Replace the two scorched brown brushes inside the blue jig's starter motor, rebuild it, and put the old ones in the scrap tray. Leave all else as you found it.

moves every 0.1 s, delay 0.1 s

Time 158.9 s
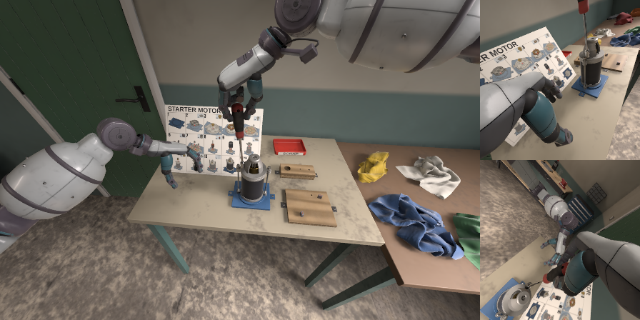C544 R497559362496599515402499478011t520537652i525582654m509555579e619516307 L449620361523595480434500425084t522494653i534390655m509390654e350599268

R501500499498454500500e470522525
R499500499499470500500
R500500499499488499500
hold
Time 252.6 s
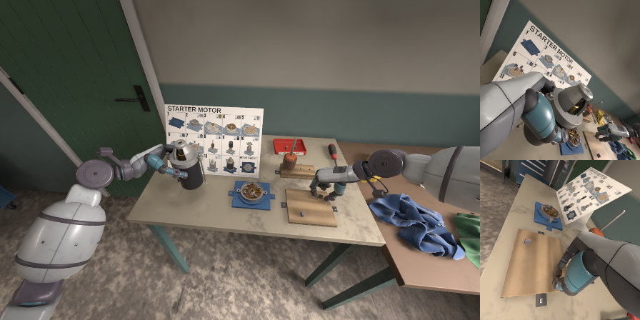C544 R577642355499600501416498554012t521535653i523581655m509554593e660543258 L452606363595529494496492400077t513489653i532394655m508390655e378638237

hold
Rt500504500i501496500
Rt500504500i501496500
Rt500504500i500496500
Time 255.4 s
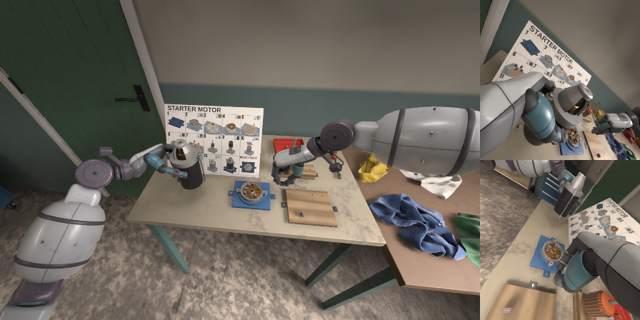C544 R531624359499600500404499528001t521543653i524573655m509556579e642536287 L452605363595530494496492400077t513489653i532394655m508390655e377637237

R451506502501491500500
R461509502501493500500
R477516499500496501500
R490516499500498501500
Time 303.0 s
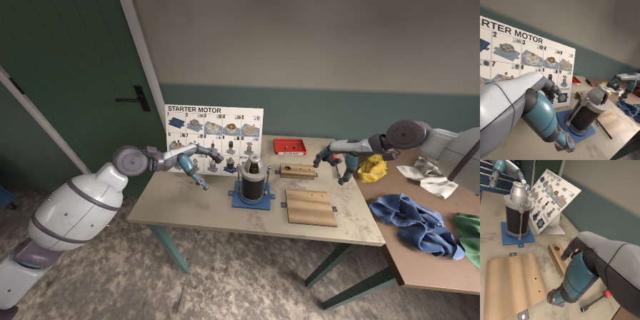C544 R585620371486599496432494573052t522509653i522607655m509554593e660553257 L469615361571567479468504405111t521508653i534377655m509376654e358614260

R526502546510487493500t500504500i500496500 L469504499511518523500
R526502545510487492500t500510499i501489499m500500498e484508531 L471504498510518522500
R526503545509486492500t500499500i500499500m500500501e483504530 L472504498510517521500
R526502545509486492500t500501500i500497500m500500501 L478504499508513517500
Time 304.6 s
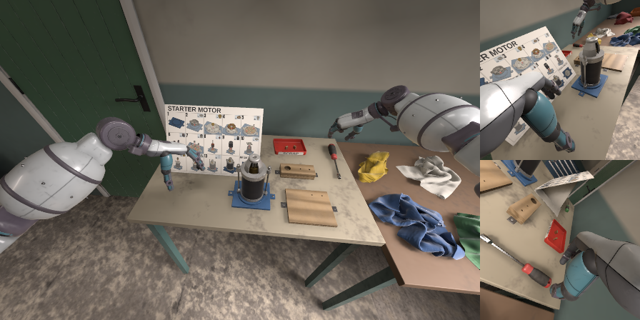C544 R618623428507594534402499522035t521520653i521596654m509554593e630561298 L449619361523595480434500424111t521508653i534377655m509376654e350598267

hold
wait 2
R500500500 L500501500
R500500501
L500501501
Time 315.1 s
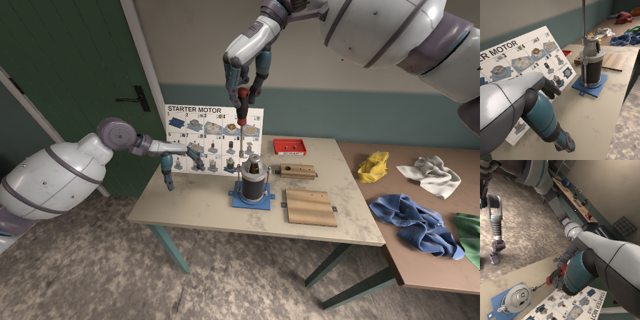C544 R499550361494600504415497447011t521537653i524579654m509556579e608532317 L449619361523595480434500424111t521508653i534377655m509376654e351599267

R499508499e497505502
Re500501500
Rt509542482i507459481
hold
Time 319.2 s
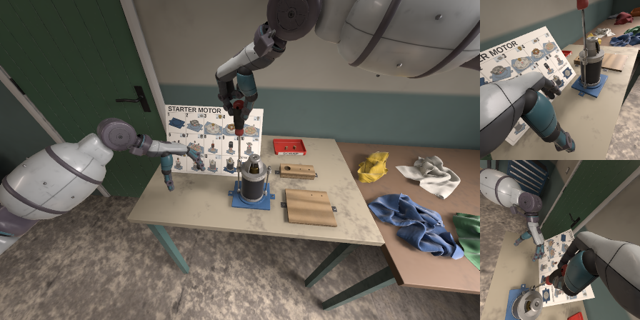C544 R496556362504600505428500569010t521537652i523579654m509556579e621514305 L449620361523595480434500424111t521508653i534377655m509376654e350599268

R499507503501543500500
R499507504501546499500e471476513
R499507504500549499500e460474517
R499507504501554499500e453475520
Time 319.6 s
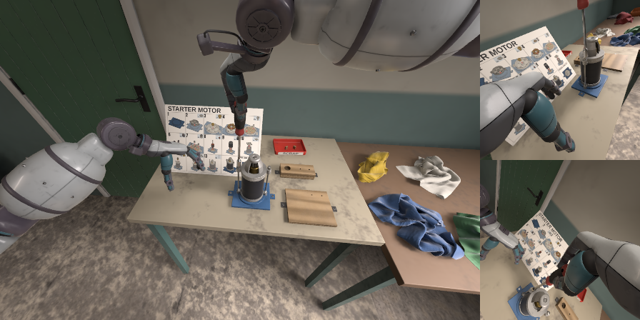C544 R496556363505600501483500598010t519537652i523579654m509556579e611505310 L449619361523595480434500424111t521508653i534377655m509376654e350599268

R500507504501558499500e444478522
R500507503501559498500e440482522
R501507503500559498500e438476516
R501507502500559497500e434452502
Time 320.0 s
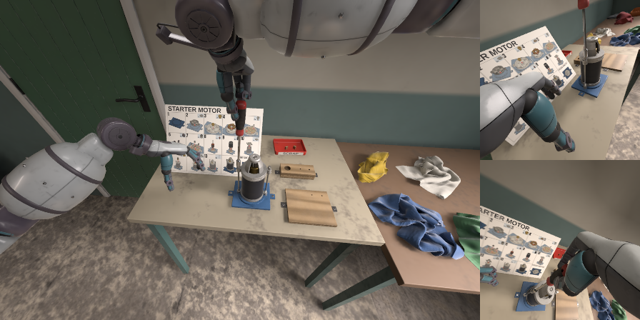C544 R496556364503600496559501580010t519537652i523579654m509556579e589496317 L449619361523595480434500424111t521508653i534377655m509376654e350599268

R502507502500560497500e429434488
R503506501500561498500e432444486
R503506501500560499500e445470493
R502506502500550499500e464493501
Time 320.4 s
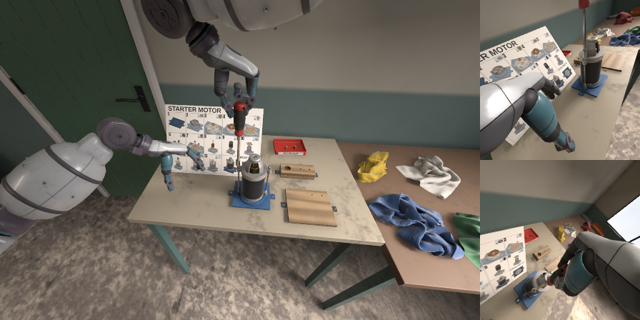C543 R497557364501600494598500519010t518537652i523579654m509556579e570477314 L449619361523595480434500424111t521508653i534377655m509376654e351599268

R502506502499538499500e479506506
R502506501499531500500e489509507
R501506500499529500500e484496499
R500506500500522500500e477483491
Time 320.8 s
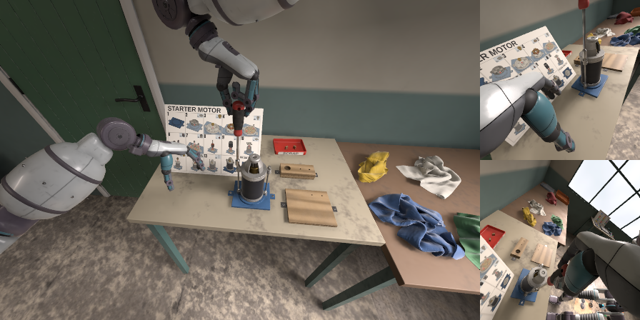C544 R497557364498600494592500462010t518537652i523579654m509556579e557475313 L449619361523595480434500424111t521508653i534377655m509376654e350599268

R499506500500512500500e482486492
R499502500
R500495501
R501490502500487500500
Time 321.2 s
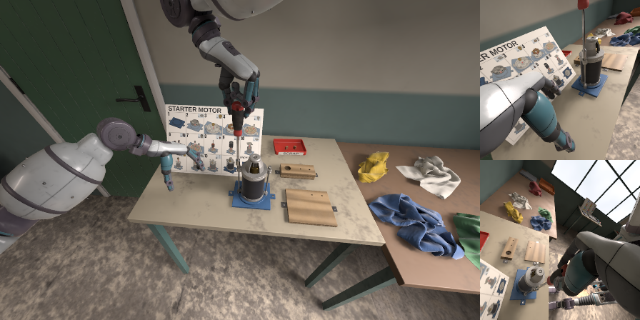C544 R497557364498600494588499452010t519537652i523579654m509556579e553471311 L449619361523595480435500424111t521508653i534377655m509376654e351599268

R500490501500465500500e508488491
R498494498500447500500e517484487
R498498497500440500500e528488489
R499499498500439500500
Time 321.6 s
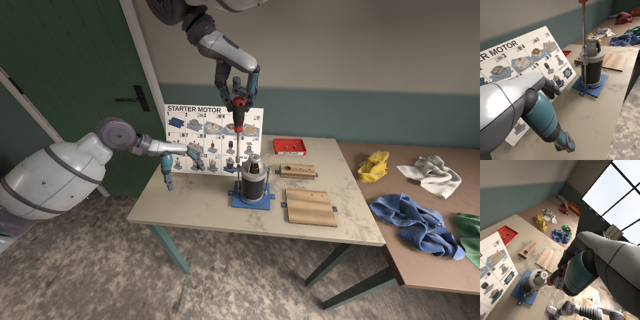C544 R497554364501600493600499502010t519537652i523579654m509556579e556467307 L449619361523595480434500424111t521508653i534377655m509376654e351599268

R499501500500440500500e555511499
R499501500500440501500
R500502499500440501500
R500500497500439501500e566517487
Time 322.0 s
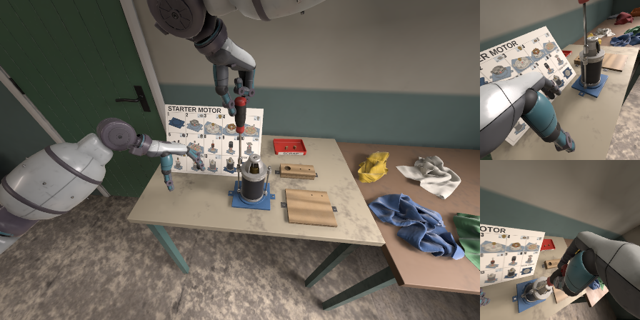C544 R496554364506600496565500576010t519537652i523579654m509556579e576469306 L449620361523595480435500424111t521508653i534377655m509376654e350599267

R499500495500439501500
R500500496500442501500e565529486
R501501498500447501500e556531488
R501501498499451501500
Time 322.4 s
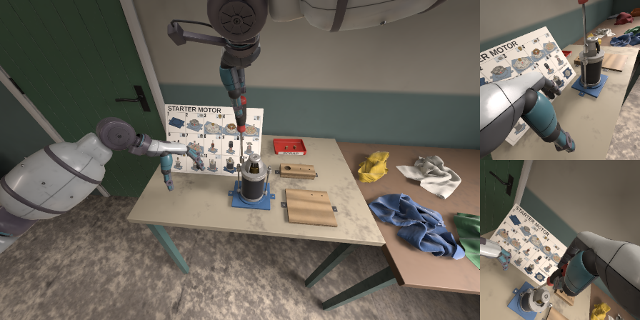C544 R496554363508600502479500598010t519537652i523579654m509556579e606480300 L449619361523595480435500424111t521508653i534377655m509376654e350599268

R501501498499455502500e541535493
R501501498499458502500
R502501498499460502500
R501501498499461501500t507542482e518535504
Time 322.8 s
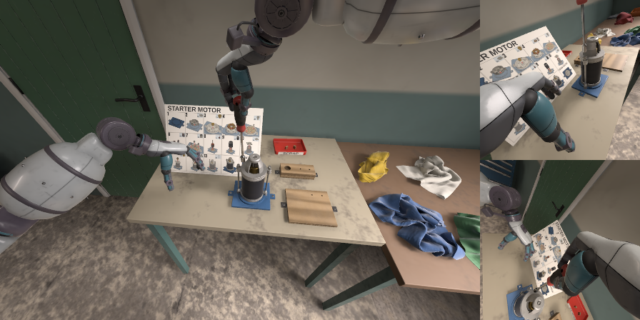C544 R496554362505600505432500574010t519537652i523579654m509556579e617490298 L449619361523595480435500424111t521508653i534377655m509376654e350599267

R502501499499461501500
R501501499499461501500
R501502499498459501500e498538516
R501501499498458501500
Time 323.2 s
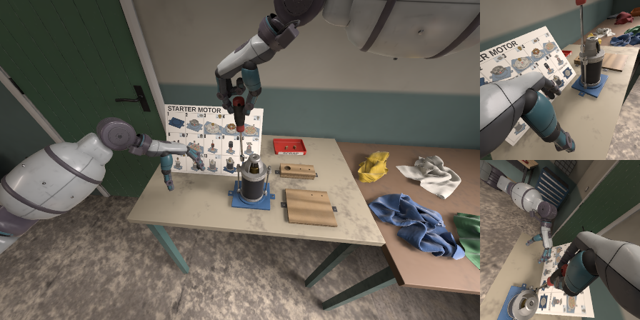C544 R496554361502600507404500528010t518537652i523579654m509556579e622504301 L449619361523595480435500424111t521508653i534377655m509376654e350599268

R501500499499456500500
R502501499499452500500e472529527
R502501499498449500500
R500500499498463500500
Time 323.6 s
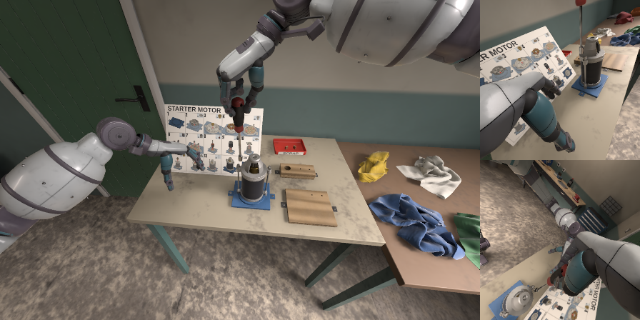C544 R497554361497600507406499465010t518537652i523579654m509556579e616518310 L449619361523595480434500424111t521508653i534377655m509376654e350599268

R499501499499482499500
hold
hold
hold
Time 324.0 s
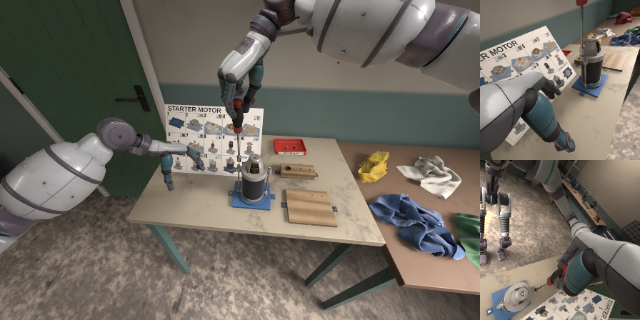C544 R498554361496600505418500443010t518537652i523579654m509556579e608522315 L449619361523595480434500424111t521508653i534377655m509376654e350599268

hold
hold
hold
R501502500497500501500
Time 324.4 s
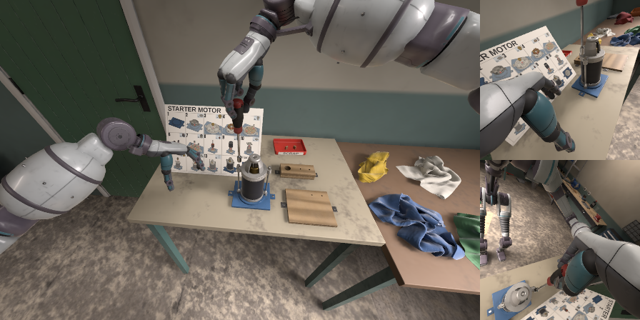C544 R498554361496600505418500443010t518537652i523579654m509556579e608522315 L449619361523595480435500424111t521508653i534377655m509376654e350599267

R502505500496500502500
R502509501497500501500e500505501
R501509501499504500500e504501498
R499506500500523500500e520493487
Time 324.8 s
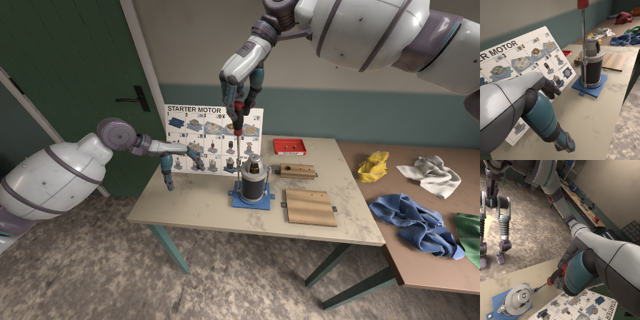C544 R498556361495600501418496443010t518537652i523579654m509556579e608524315 L449619361523595480435500424111t521508653i534377655m509376654e350599267

R498507500500542500500e536488475
R499507500500549500500e537479471
R500506500501546500500e529473473
R499506502501543501500e520469476
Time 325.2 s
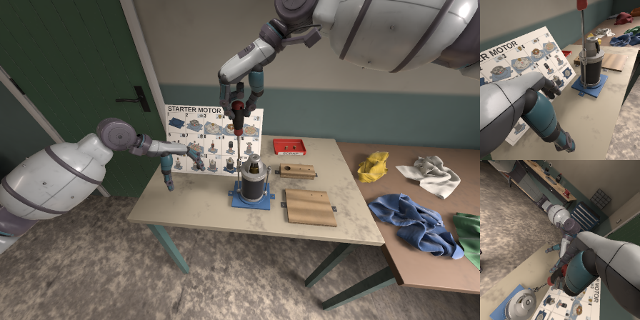C543 R497556361497600504400497501010t516537652i523579654m509556579e620515306 L449619361523595480435500424111t521508653i534377655m509376654e350599268

R497506503501540501500e514468479
R498506502501537500500e504463483
R499506501501536500500t511542482i508459481e498462486
R499506501501536500500e492464490
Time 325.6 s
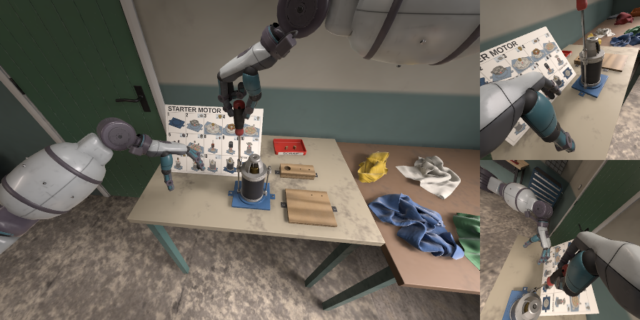C544 R496556362499600505412496547010t516537652i523579654m509556579e623504300 L449619361523595480435500424111t521508653i534377655m509376654e350598268

R499506502501536500500e488472496
R498506503501537500500e487492507
R498506503501539500500e482497513
R498506504501543499500e470487516
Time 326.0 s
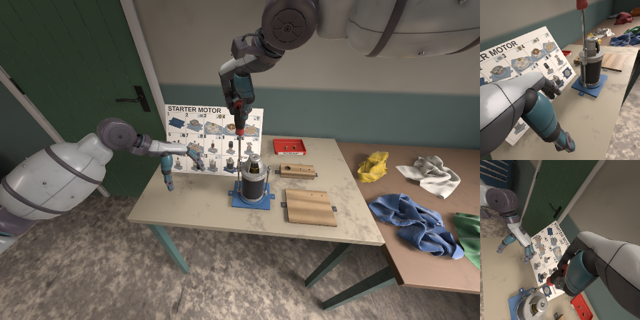C544 R496557362500600505446496584010t516537652i524579654m509556579e620494298 L449619361523595480434500424111t521508653i534377655m509376654e350599268

R498506504501547499500e458475516
R498506503501552499500e446471518
R498506504501557499500e437473520
R499506504501560498500t513541483e431477521
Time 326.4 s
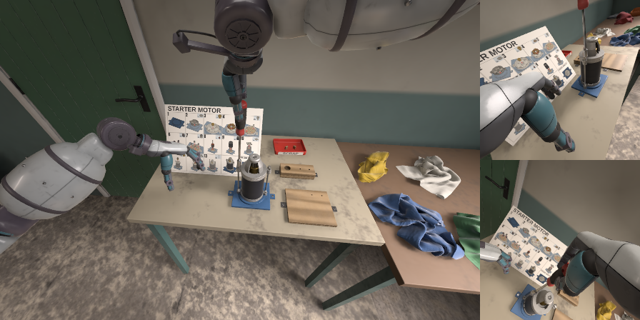C544 R496557363503600503510497599009t516538652i524579654m509556579e605486304 L449619361523595480434500424111t521508653i534377655m509376654e350599268

R500506505501561498500e431486521
R501506504500561498500e435495520
R502506503500560498500e436491513
R503506502500560497500e438485505
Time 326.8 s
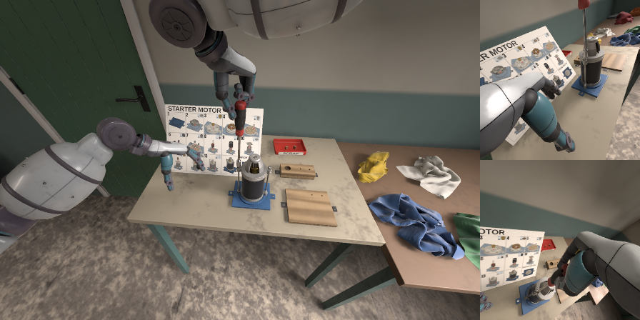C544 R496557364503600499581498558010t517538652i524579654m509556579e580479312 L449619361523595480434500424111t521508653i534377655m509376654e351599268

R502506502500560497500t509541482e447492504
R501506501500551498500e464504507
R501506502500538499500e480509508
R502506501500530499500e488508506
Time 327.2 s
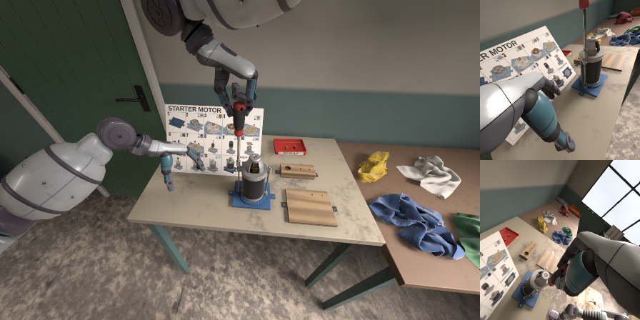C544 R497557364503600496598496481009t515538652i524579654m509556579e560477314 L449619361523595480435500424111t521508653i534377655m509376654e351599268

R502506500499528499500e476488494
R501505500499522500500e469475485
R499505501500512500500e479481488
R499501500e492493495
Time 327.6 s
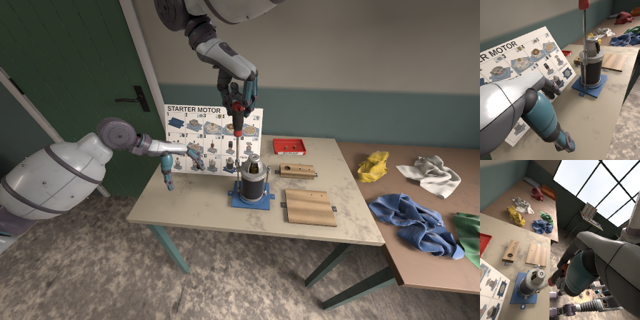C544 R497557364502600495589496454009t514538651i524579654m509556579e552472312 L449619361523595480434500424111t521508653i534377655m509376654e350599268

R500493501
R501489502500488501500
R500489501500465501500e510485489
R499495498500447500500e518481486
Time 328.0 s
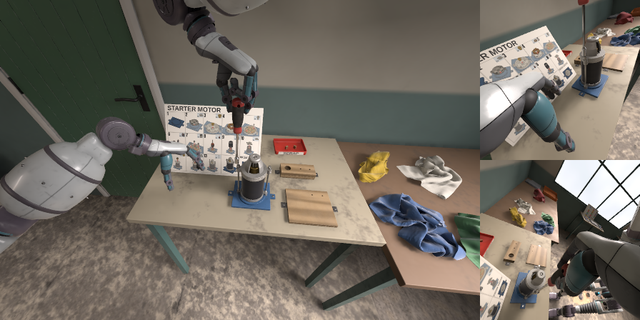C544 R497554364502600494596496472009t514538652i524579654m509556579e551467307 L449619361523595480435500424111t521508653i534377655m509376654e350598267

R497498497501441500500e527481484
R498499497501440500500e546496492
R499502498500439500500e564516502
R501502499500439500500e572523502
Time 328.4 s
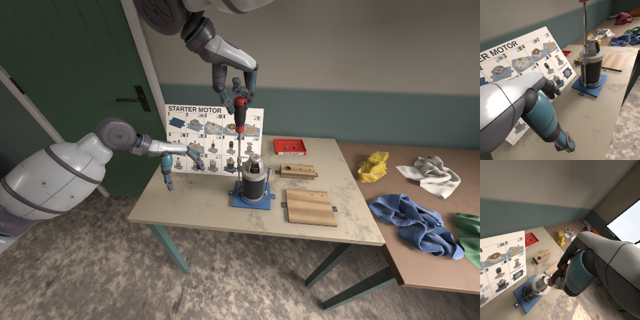C544 R496554364506600498585496553009t514538652i524579654m509556579e569466306 L449619361524595480435500424111t521508653i534377655m509376654e351599268

R501501499500440501500
R500500497500440501500e572519487
R499500495500439501500
R500500495500442501500e569530484
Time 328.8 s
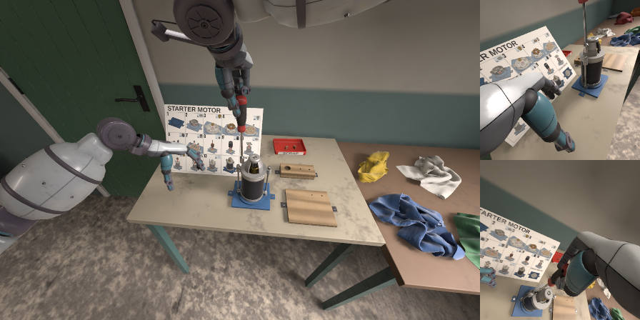C544 R496554363506600502527496596009t514538652i524579654m509556579e589472303 L449619361523595480435500424111t521508653i534377655m509376654e350599267

R502501497499448502500e561532485
R503501499499452502500
R502502498499457502500e540534492
R501502498499461502500
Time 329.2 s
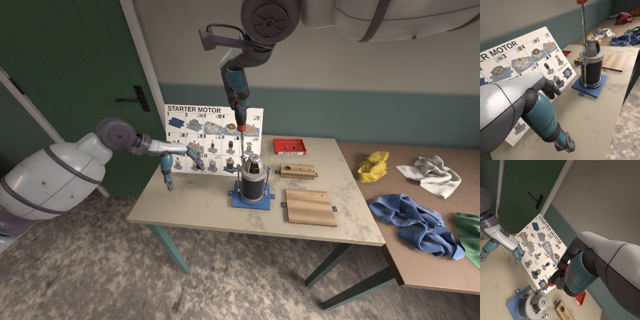C544 R496554362503600505457497590009t514538652i524579654m509556579e612484298 L449619361523595480435500424111t521508653i534377655m509376654e350599267

R501500498499463502500
R502501499499463501500
R502501499499463501500e512535507
R502501499499463501500
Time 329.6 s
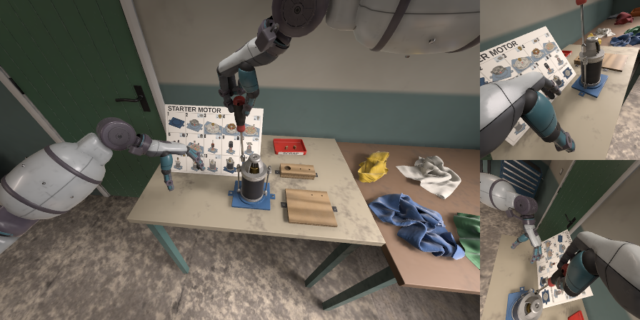C544 R496554361500600506414497551009t514538652i524579654m509556579e623500298 L449619361523595480435500424111t521508653i534377655m509376654e350599268

R501501500499462501500
R501502499498460501500e492539520
R501501499498458500500
R502501499498454500500e475530526
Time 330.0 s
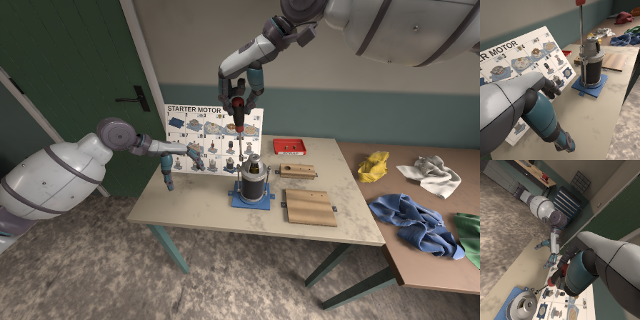C544 R497554360496600505400496498009t514538652i524579654m509556579e621514305 L449619361523595480435500424111t521508653i534377655m509376654e350599267

R501500499499448500500
R501500500499454500500e462519528
R500502500498473500500
R500500500
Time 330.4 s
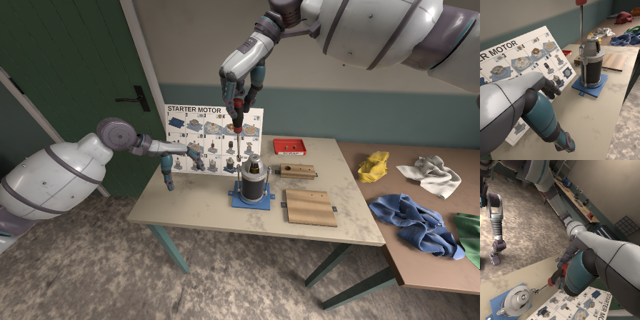C544 R498554360494600502416496446009t514538652i524579654m509556579e611522313 L449619361523595480434500424111t521508653i534377655m509376654e350599267

hold
R501499499500500499500
R500500500
hold
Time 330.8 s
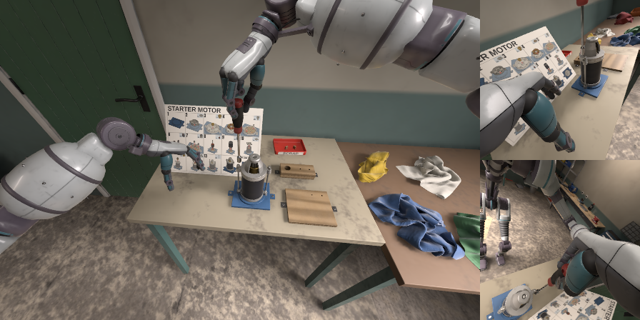C544 R498554361494600501418496443009t514538652i524579654m509556579e608523316 L449619361523595480434500424111t521508653i534377655m509376654e350599268

hold
hold
R501502500498500501500
R502505500496500501500
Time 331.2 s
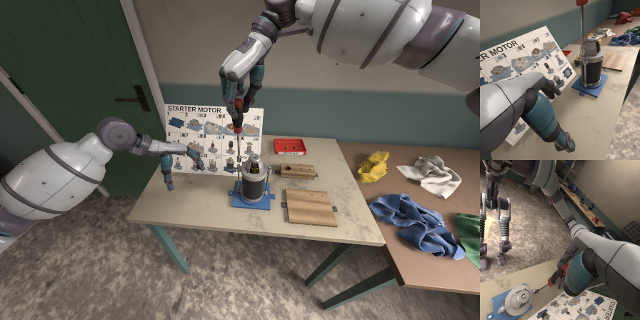C544 R498554360495600501418496443009t514538652i524579654m509556579e608523315 L449619361523595480434500424111t521508653i534377655m509376654e350599267

R502509500497500501500
R501509500499504500500e506503497
R499506500500522500500e522494486
R498506500500542500500e537485474
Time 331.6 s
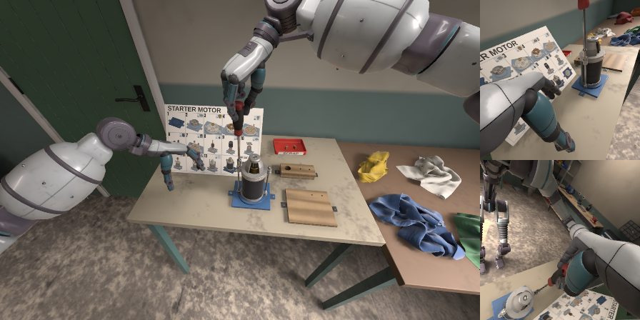C544 R498556360493600498415493447009t514538651i524579654m509556579e609525315 L449619361523595480434500424111t521508653i534377655m509376654e350599267

R499506500501549500500e542481468
R499506500501547501500e532475471
R498506501501543501500e524470474
R497506501501539501500e515465477
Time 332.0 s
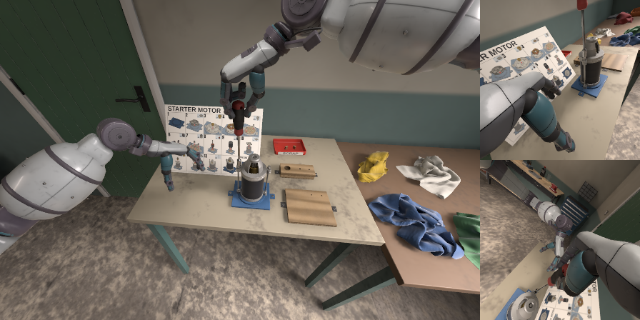C544 R497556361494600502401493509009t514538651i524579654m509556579e621517306 L449619361523595480434500424111t521508653i534377655m509376654e350599268

R497506501501535500500e507465482
R498506501501534500500e500462485
R499506502501534500500e494461488
R499506502501534500500e489466493
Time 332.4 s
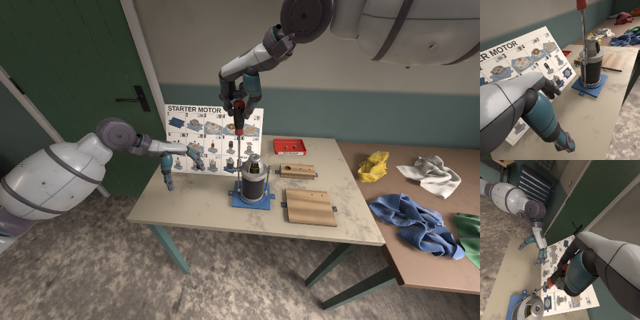C544 R496556361495600505417493556009t514538651i524579654m509556579e625502298 L449619361523595480435500424111t521508653i534377655m509376654e350599268

R498506502501534500500e487487504
R497506502501535499500e486499512
R498506503500540499500
R498506504501544499500
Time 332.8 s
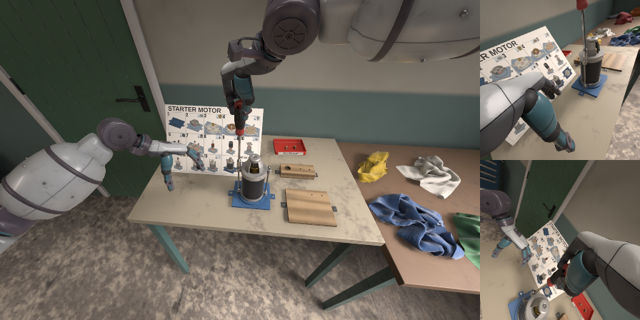C544 R496557362498600506453493588009t513538651i524579654m509556579e620494298 L449619361523595480435500424111t521508653i534377655m509376654e350599268

R497506504501548499500e451473519
R497505503501553499500e439471521
R497505504501558499500e430474523
R499505505501561498500e425480523
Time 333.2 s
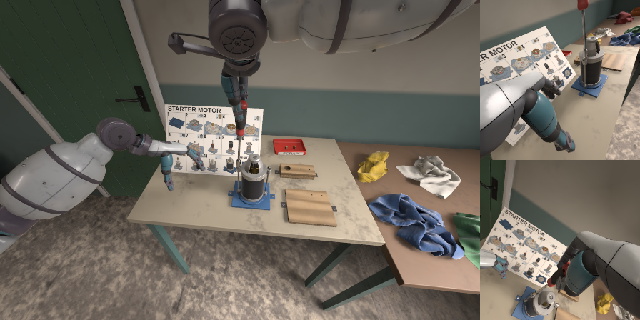C544 R495557363501600506520494598008t513539651i524579655m509556579e603485305 L449619361523595480434500424111t521508653i534377655m509376654e350599268

R500505505501561498500e428488521
R501506504500561497500e430490516
R501506503500561497500e431485508
R502505503500561498500e439489505
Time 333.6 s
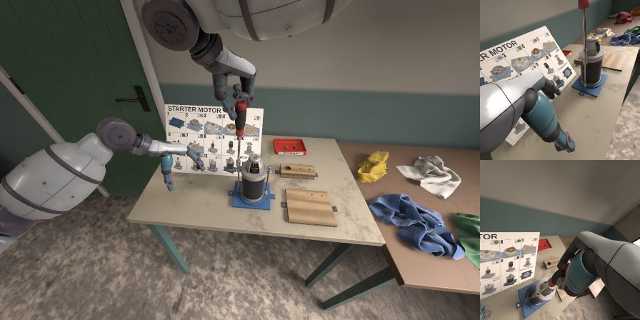C544 R496557364505600502587495549008t512539651i524579655m509556579e576479312 L449619361523595480434500424111t521508653i534377655m509376654e350599268

R502505502500556498500e456503508
R502505502500543498500e473512510
R502505502500532499500e484511508
R502505501499527499500e483500501
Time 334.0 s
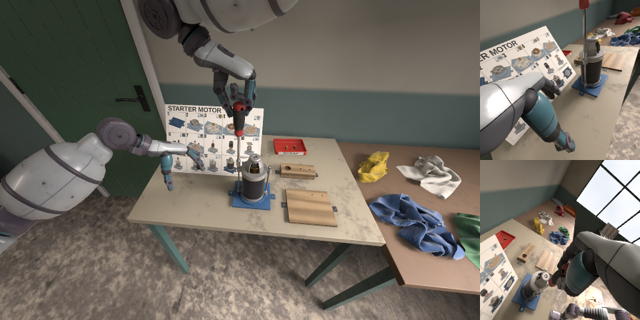C544 R496557365506600498598493482008t512539651i524579655m509556579e559477314 L449619361523595480435500424111t521508653i534377655m509376654e351599268

R501505500499526500500e467477487
R500505500500519500500e467471482
Re480483489
R500499501
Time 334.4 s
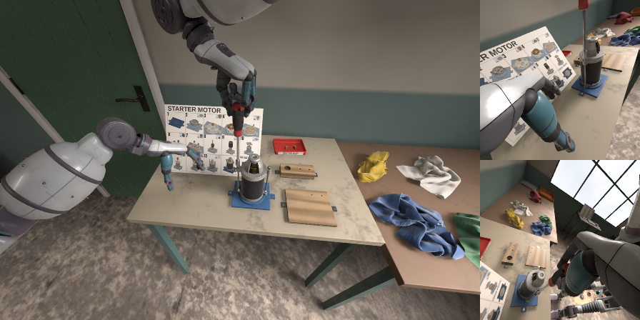C544 R497557365506600495588493453008t512539651i524579654m509556579e549471311 L449619361523595480434500424111t521508653i534377655m509376654e351599268

R502492502
R501489501500484500500
R499491499500461500500t514540483
R496495497500444500500
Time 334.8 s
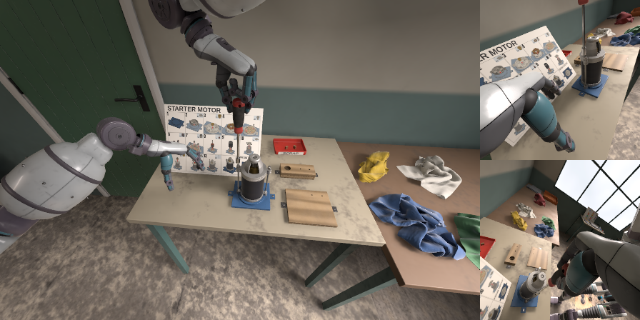C544 R496555365506600496594493466009t513539651i524579655m509556579e547468308 L449619361523595480435500424111t521508653i534377655m509376654e350599267

R497497497500440500500e535482484
R499499497500439500500e551495491
R500501498500439500500
R501501498500439501500
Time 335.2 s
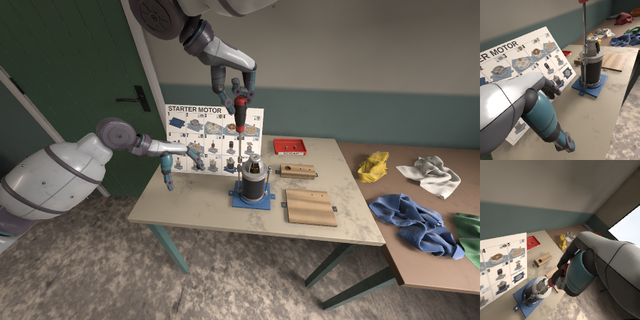C544 R496554364508600502583493556009t513538651i524579655m509556579e568464304 L449619361524595480435500424111t521508653i534377655m509376654e351599268

R500500497500440501500e571507485
R500500495500440501500
R500500495500439501500e578525484
R502501496500443502500e574532484
